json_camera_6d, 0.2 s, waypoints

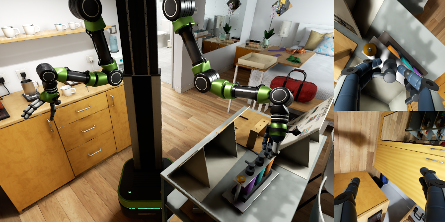R -643 30 989, -44 90 2, -29 -12 -95, 126, tips 0 -75 146, 12 74 147, -12 74 147. L 431 172 827, 0 84 54, -22 53 -82, 34, tips 0 26 145, 12 -25 146, -12 -25 146. Base. Camera 744, 0 -85 -53
{"right": {"position": [-0.643, 0.030, 0.989], "rotation": [0.848, 0.428, -0.314, -0.289, -0.124, -0.949], "gripper": 0.126, "thumb": [0.000, -0.075, 0.146], "index": [0.012, 0.074, 0.147], "middle": [-0.012, 0.074, 0.147]}, "left": {"position": [0.431, 0.172, 0.827], "rotation": [0.975, 0.122, -0.188, -0.224, 0.531, -0.817], "gripper": 0.034, "thumb": [0.000, 0.026, 0.145], "index": [0.012, -0.025, 0.146], "middle": [-0.012, -0.025, 0.146]}, "base": [0.000, 0.000, 0.000]}

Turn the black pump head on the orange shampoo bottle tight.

{"right": {"position": [-0.643, 0.030, 0.988], "rotation": [0.848, 0.427, -0.313, -0.289, -0.123, -0.949], "gripper": 0.126, "thumb": [0.000, -0.075, 0.146], "index": [0.012, 0.074, 0.147], "middle": [-0.012, 0.074, 0.147]}, "left": {"position": [0.431, 0.173, 0.826], "rotation": [0.902, -0.229, 0.366, 0.432, 0.478, -0.765], "gripper": 0.035, "thumb": [0.000, 0.026, 0.145], "index": [0.012, -0.025, 0.146], "middle": [-0.012, -0.025, 0.146]}, "base": [0.000, 0.000, 0.000]}
